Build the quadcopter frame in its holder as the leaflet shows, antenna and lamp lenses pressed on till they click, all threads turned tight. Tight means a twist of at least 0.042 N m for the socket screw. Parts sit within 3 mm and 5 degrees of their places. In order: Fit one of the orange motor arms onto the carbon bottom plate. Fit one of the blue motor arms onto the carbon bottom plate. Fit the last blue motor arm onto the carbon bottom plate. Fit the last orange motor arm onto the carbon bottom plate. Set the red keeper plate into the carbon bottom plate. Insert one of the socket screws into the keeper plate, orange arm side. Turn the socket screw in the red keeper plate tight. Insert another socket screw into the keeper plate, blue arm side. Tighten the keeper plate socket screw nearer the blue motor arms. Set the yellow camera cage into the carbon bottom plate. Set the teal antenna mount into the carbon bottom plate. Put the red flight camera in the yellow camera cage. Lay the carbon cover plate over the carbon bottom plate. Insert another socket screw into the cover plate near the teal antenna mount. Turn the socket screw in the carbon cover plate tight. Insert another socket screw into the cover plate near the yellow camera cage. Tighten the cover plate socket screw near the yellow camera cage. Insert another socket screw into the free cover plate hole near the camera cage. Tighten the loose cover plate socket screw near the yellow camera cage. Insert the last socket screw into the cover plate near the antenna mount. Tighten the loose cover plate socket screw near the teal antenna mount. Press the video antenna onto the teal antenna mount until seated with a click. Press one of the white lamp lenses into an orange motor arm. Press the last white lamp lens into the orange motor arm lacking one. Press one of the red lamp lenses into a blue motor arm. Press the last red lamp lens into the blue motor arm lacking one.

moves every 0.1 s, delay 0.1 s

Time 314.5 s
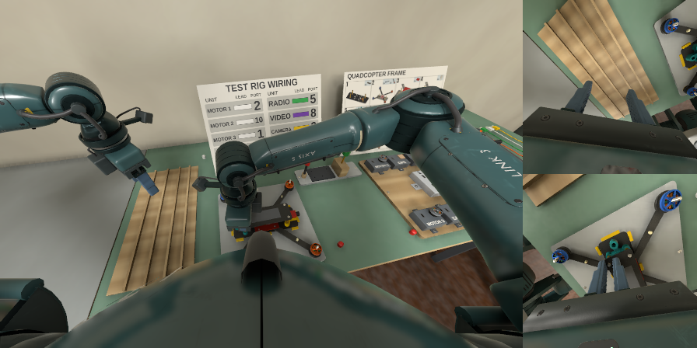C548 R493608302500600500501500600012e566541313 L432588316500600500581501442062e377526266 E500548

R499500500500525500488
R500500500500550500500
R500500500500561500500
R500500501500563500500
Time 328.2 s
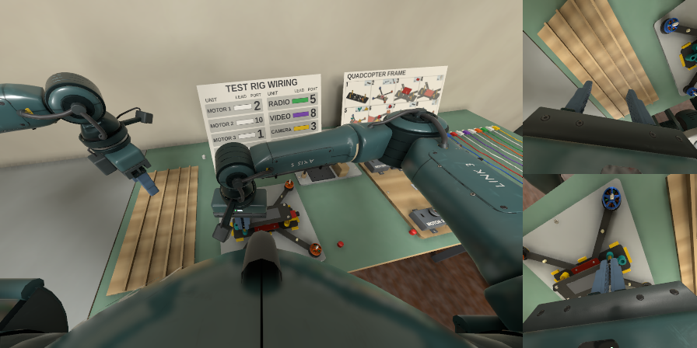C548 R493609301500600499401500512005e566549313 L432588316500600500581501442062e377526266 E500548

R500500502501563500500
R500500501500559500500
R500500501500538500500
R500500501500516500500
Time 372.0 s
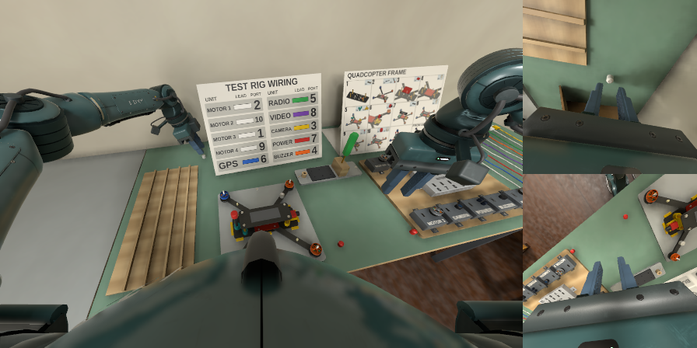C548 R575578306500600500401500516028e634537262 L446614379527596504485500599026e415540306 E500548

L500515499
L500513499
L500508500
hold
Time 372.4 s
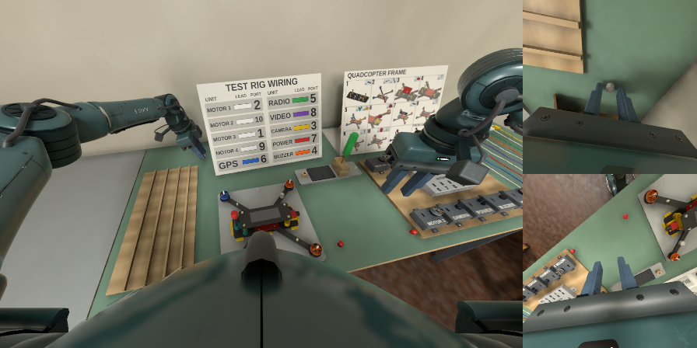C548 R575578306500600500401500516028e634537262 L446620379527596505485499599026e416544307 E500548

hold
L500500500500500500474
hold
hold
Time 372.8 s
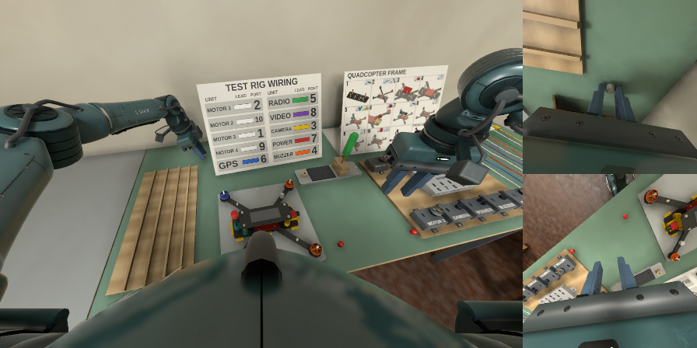C548 R575578306500600500401500516028e634537262 L446620379527596505485499599015e416544307 E500548

hold
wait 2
L500496500
L500490500
L499480500
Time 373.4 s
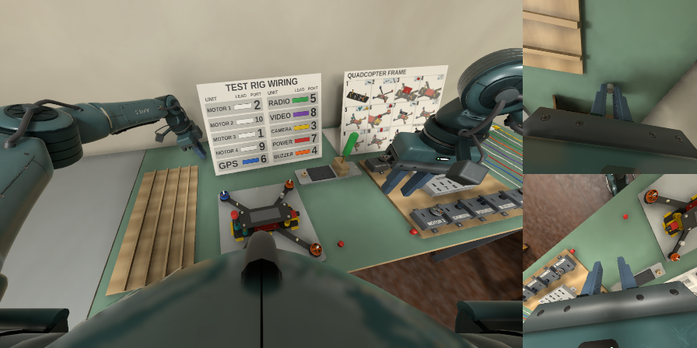C548 R575578306500600500401500516028e634537262 L446620379527596505485499599012e416544307 E500548

L500473500
L500469500
L501469500
L500471500
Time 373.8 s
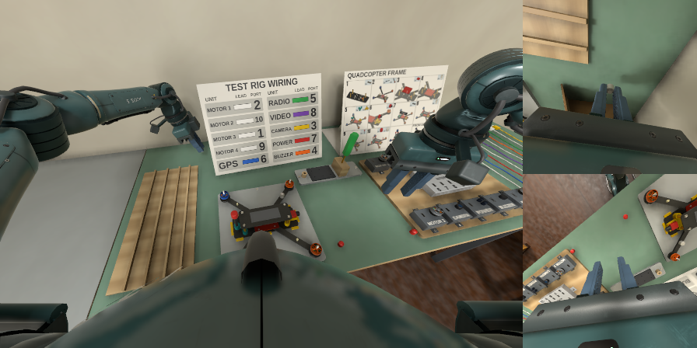C548 R575578306500600500401500516028e634537262 L446610379527596505485499599012e414538306 E500548

L500471499
L500470499
L501470498500501500500
L502471497
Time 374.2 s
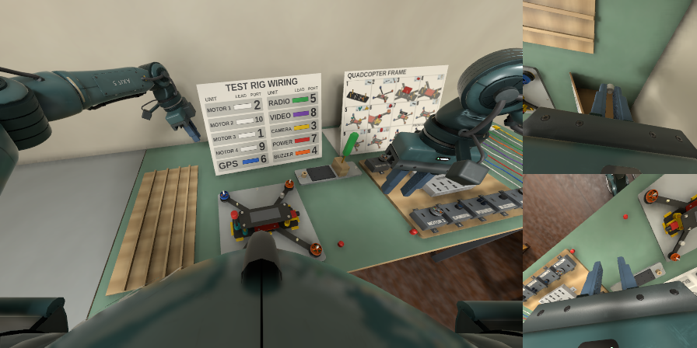C548 R575578306500600500401500516028e634537262 L446598379527596505485499599012e412532305 E500548

L502472495499502500500
L504479488499506500500
L507487480500511500500
L509491475500513500500
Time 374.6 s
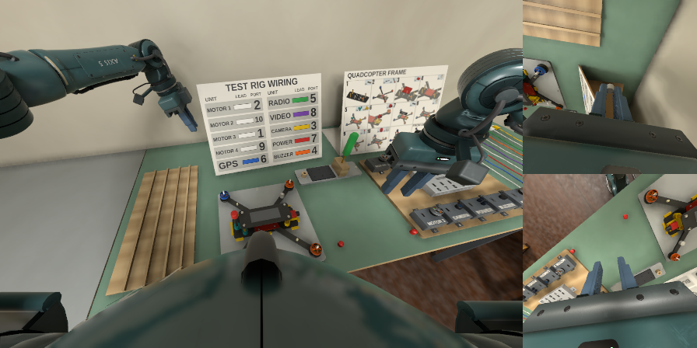C548 R575578306500600500401500516028e634537262 L447587376527596503489500599012e411527303 E500548

L509492474500513499500
L510497473499514500500
L510501472500515500500
L510504471500515500500
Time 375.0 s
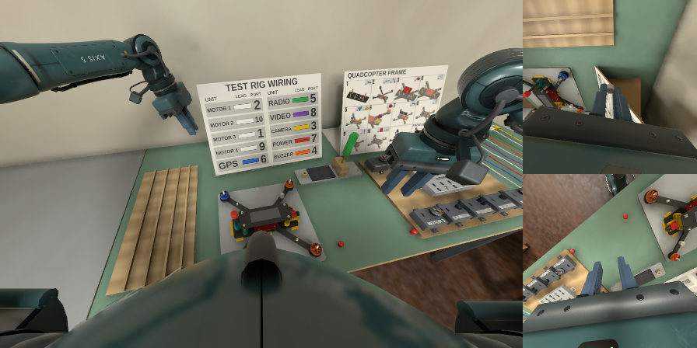C548 R575578306500600500401500516028e634537262 L451584366527596498509500600012e405524299 E500548

L510505470500515500500
L513506462499519500500e489496491
L516507455499523500500
L514506458500521500500
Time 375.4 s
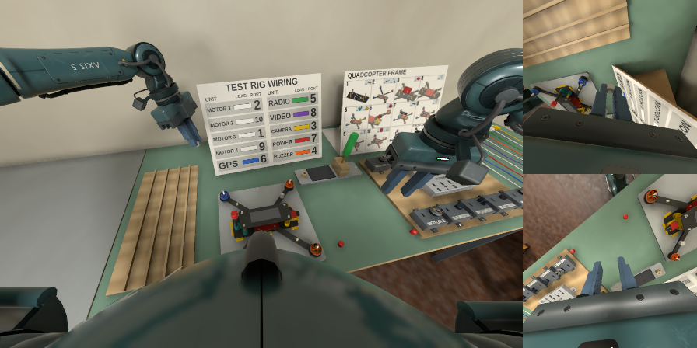C548 R575578306500600500401500516028e634537262 L457586350525596491536500593012e399523294 E500548

L510505470500516500500
L505502485
L502501495499503500500
L500500500
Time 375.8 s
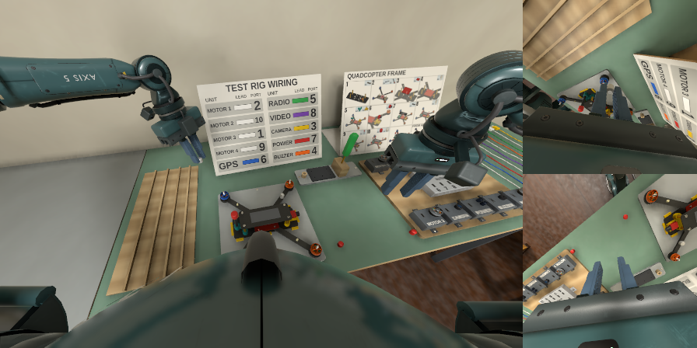C548 R575578306500600500401500516028e634537262 L460588339523596486553499585012e397523292 E500548

hold
hold
B499498500
B496494500
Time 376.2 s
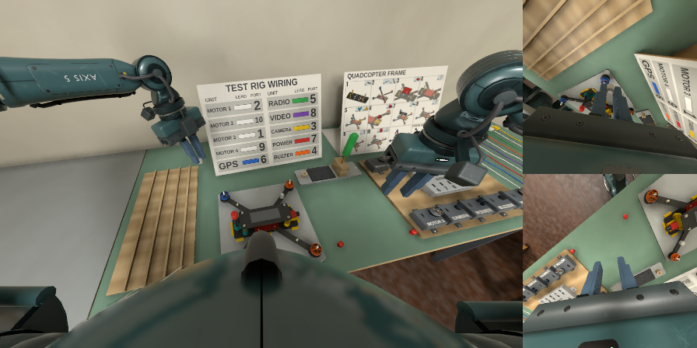C548 R575578306500600500401500516028e634537262 L460588339523596486553500585012e397523292 E500548

B493488500
B490483500
B487479500
B485475500
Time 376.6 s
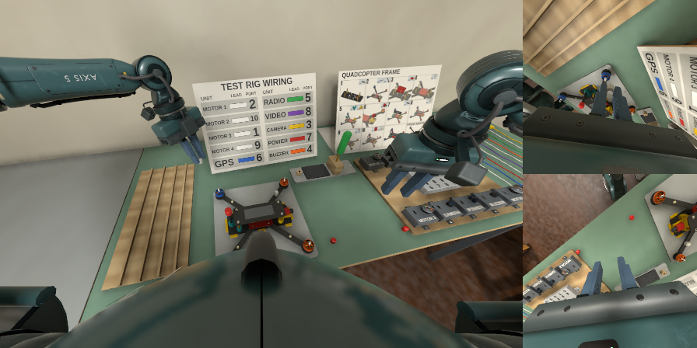C548 R575578306500600500401500516028e633537263 L460588339523596486553500585012e396523293 E500548

B483471500
B481468500
B479466500
B478464500
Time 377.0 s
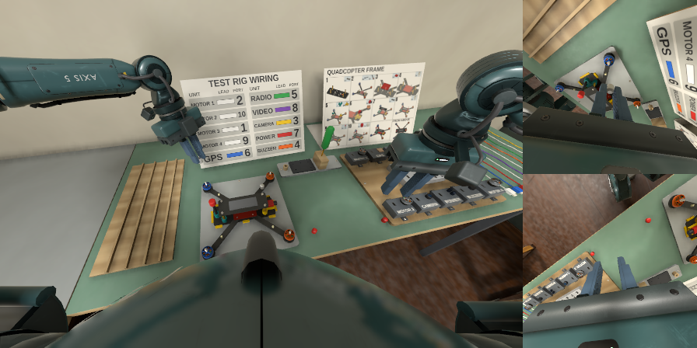C548 R575578306500600500401500516028e632537263 L460588339523596485553500585012e395523293 E500548

B477462500
B477461500
B476461500
B476461500
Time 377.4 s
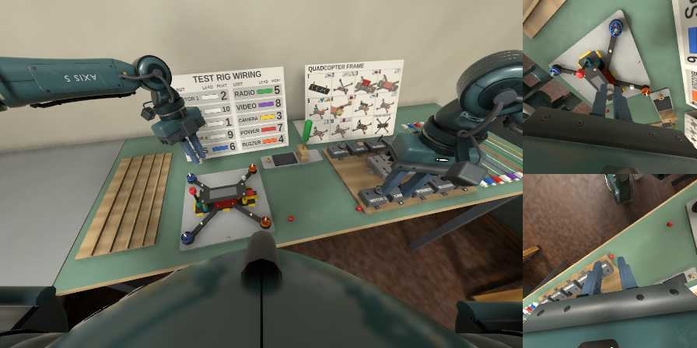C548 R575578306500600500401500516028e632537263 L460588339523596486553500585012e395523294 E500548

B477462500
B478463500
B480466500
B481468501
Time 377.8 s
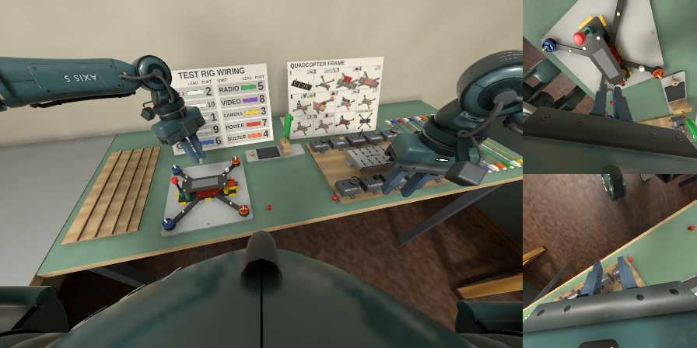C548 R575578306500600500401500516028e632537263 L460588339523596486553500585012e395523294 E500548

B483472501
B485475500
B488480499
B491484500
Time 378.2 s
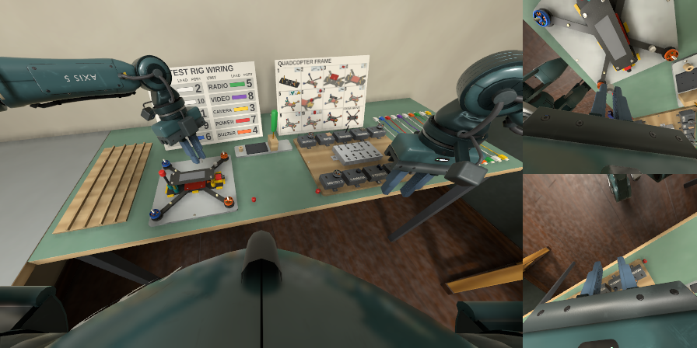C548 R575578306500600500401500516028e633537263 L460588339523596486553500585012e396523293 E500548

B494489500
B496494500
hold
hold
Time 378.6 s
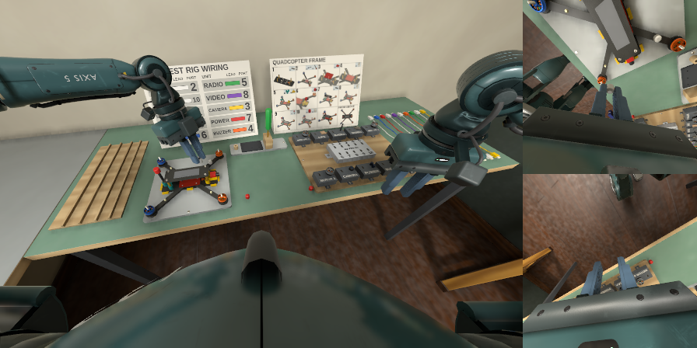C548 R575578306500600500401500516028e634537262 L460588339523596486553500585012e397523293 E500548

hold
hold
hold
L504512495
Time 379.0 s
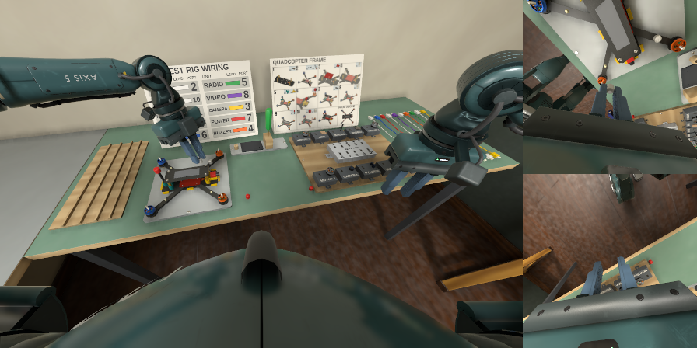C548 R575578306500600500401500516028e634537262 L460588339523596486553500585012e397523292 E500548

L508526490500501500500
L511539484
L513544482500501500500
L510540486500501500500
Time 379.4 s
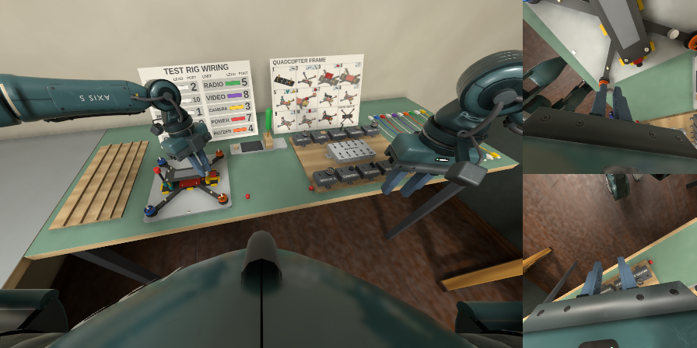C548 R575578306500600500401500516028e634537262 L464600334523596485554500584012e397526293 E500548

L505530494
L501517498
hold
hold
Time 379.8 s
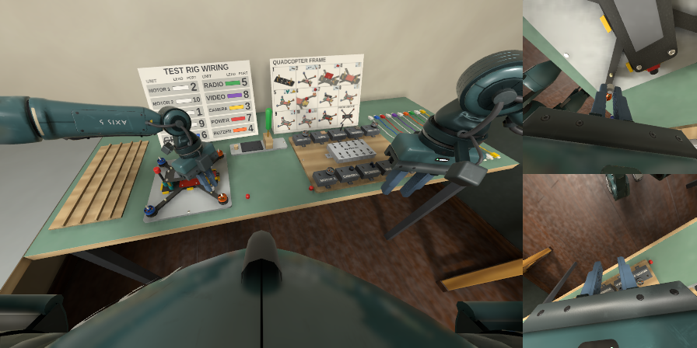C548 R575578306500600500401500516028e634537262 L466610332523596485555500584012e398532295 E500548

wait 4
L500501500
L499503501
L498505501
L497505501
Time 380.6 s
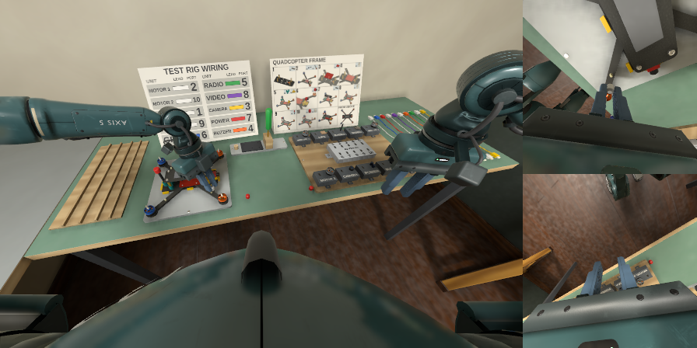C548 R575578306500600500401500516028e634537262 L466611332523596485555500584012e398532295 E500548

L497505501
L497505502
L497506502
L497506501500501500500
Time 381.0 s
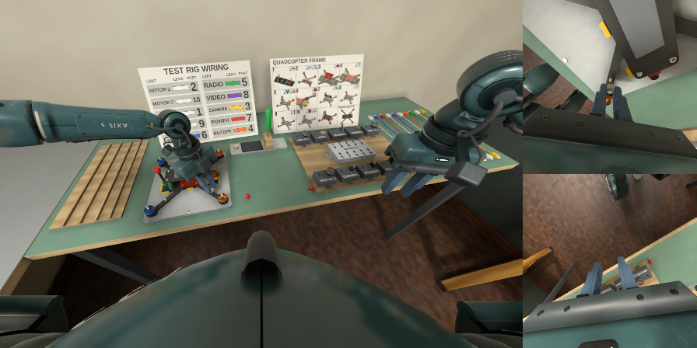C548 R575578306500600500401500516028e634537262 L464613332523596485555500584012e398533295 E500548

L498505501
L499505501
L500506500
L500506500
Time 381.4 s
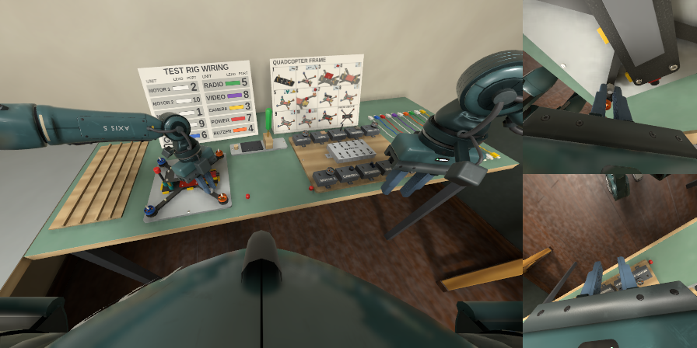C548 R575578306500600500401500516028e634537262 L463615333523596485555500583012e398534295 E500548

L500505500
L500500500
hold
hold
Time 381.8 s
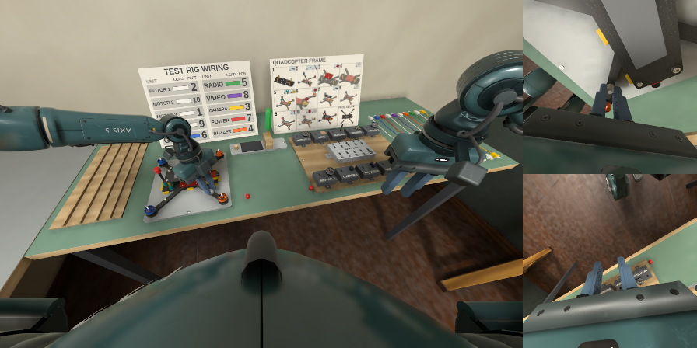C548 R575578306500600500401500516028e634537262 L463616333523596485555500583012e398535296 E500548

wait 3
L500503500
L500506500
L500508500
L499511500
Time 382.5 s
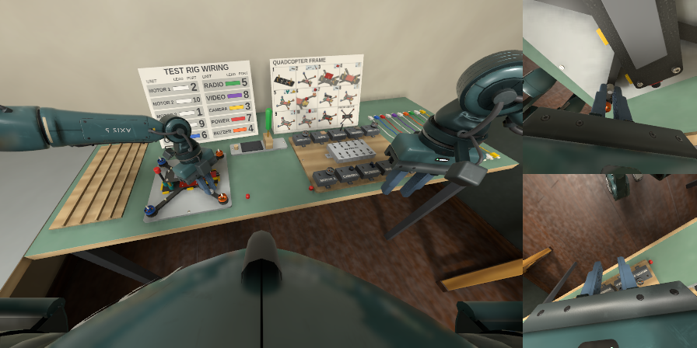C548 R575578306500600500401500516028e634537262 L463616333523596485555500583012e398535296 E500548

L499512500
L500513500
L500513500
L500514500
hold
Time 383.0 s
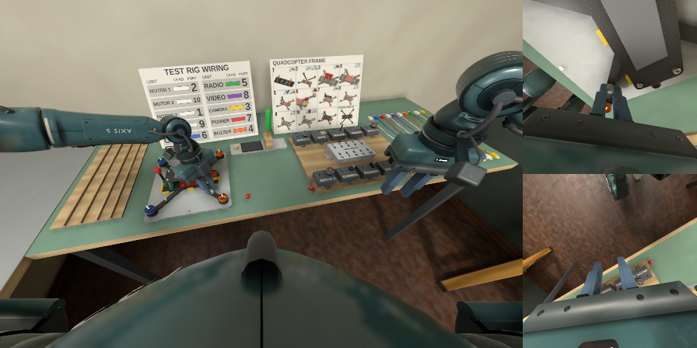C548 R575578306500600500401500516028e634537263 L463617334523596485555500583012e398536296 E500548

L500513500
L500510500
L500506500
L500502500
L500499500
hold
